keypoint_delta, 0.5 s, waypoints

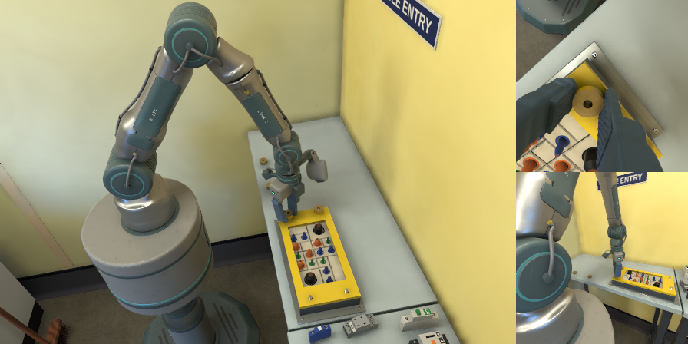R 3 909 818, 0 100 1, 73 0 68, 28. Base. Camera 973, -7 67 74, 99 11 0

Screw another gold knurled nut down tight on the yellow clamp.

R500501485518501541483501458 B500500500
